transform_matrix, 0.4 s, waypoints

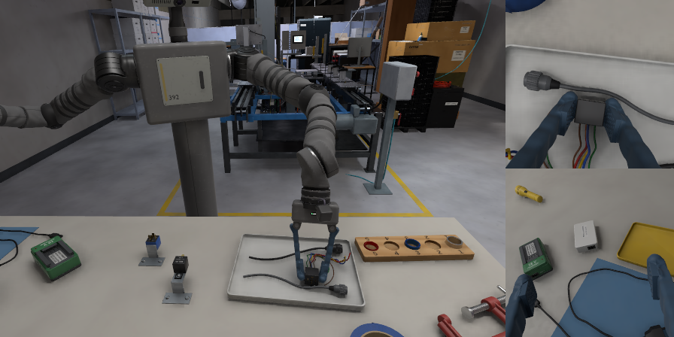R 332 -649 216, 80 25 -55, 25 -97 -8, 124. L 754 178 28, 34 -18 -92, -46 -89 0, 29. Camera 1186 -73 520, -87 25 -42, 29 96 -4
right matrix: 0.548 0.249 0.799 0.332 0.075 -0.965 0.249 -0.649 0.833 -0.077 -0.547 0.216; gripper: 0.124
left matrix: 0.817 -0.465 0.341 0.754 -0.430 -0.885 -0.177 0.178 0.384 -0.002 -0.923 0.028; gripper: 0.029

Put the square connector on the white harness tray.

right matrix: 0.548 0.249 0.799 0.332 0.075 -0.965 0.249 -0.649 0.833 -0.077 -0.548 0.216
left matrix: 0.819 -0.463 0.338 0.754 -0.428 -0.886 -0.178 0.178 0.382 0.001 -0.924 0.028; gripper: 0.056
